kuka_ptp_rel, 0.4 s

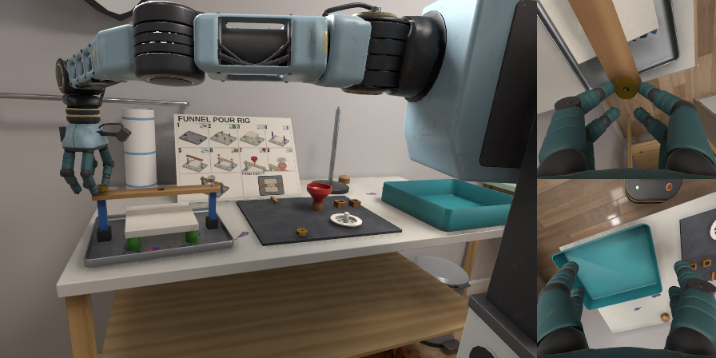R joints 110 54 -94 108 -75 97 145, 441 -207 289, 0 0 -100, 0 100 0, 112, tips 19 -66 131, 19 66 131, -19 66 131, -19 -66 131. L joints 96 99 -105 54 -85 82 134, 253 743 133, 0 -1 -100, -100 3 0, 26, tips 18 21 131, 19 -21 132, -19 -17 131, -19 18 131. Torso joints 715. Base. Camera -390 389 338, 96 -4 -26, -3 -100 6

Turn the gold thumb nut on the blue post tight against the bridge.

R: PTP_REL {A1 0.00, A2 0.06, A3 0.00, A4 0.03, A5 0.00, A6 0.00, A7 -0.03}
L: PTP_REL {A1 -1.73, A2 -1.17, A3 1.26, A4 -0.06, A5 0.51, A6 -0.09, A7 -30.29}
L: GRIP(7.6)
L: SET_thumb({thumb_x 0.0, thumb_y -4.3, thumb_z -1.3})
L: SET_index({index_x 0.0, index_y 8.1, index_z -2.3})
L: SET_middle({middle_x 0.0, middle_y 3.8, middle_z -1.6})
L: SET_ring({ring_x 0.0, ring_y -3.7, ring_z -1.6})
